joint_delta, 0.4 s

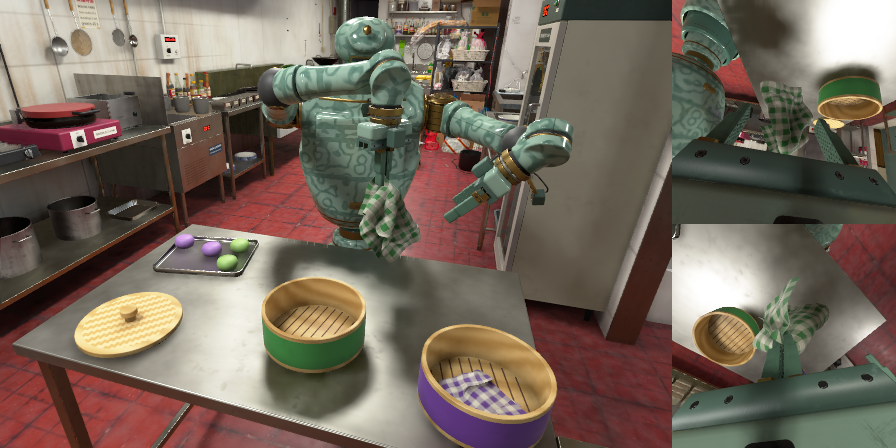R joints 118 -1 -91 61 148 -120 67, 535 32 285, 0 1 -100, -59 80 1, 3. L joints 91 33 -61 58 163 -132 -32, 571 187 238, -29 -62 -73, 92 -40 -3, 90. Torso joints 275. Base. Camera 1356 -50 554, -91 -2 -42, -2 100 1

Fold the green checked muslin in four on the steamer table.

R500500500500500500500502 L432553509636451649598500 B500500500
